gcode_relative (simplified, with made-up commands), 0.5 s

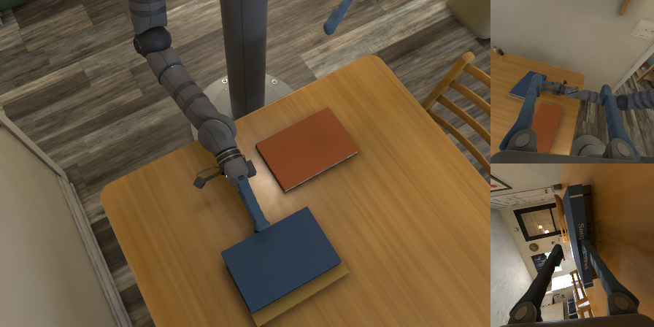R 720 -132 814, 96 20 -18, -18 -3 -98, 42. L 428 26 1182, 40 -83 -40, -90 -43 0, 124. Camera 994 -210 1806, -40 7 -91, 24 97 -3

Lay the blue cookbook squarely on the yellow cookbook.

T1 G91 G1 X19.9 Y5.6 Z-0.6
T2 G91 G1 X0.0 Y0.1 Z0.0
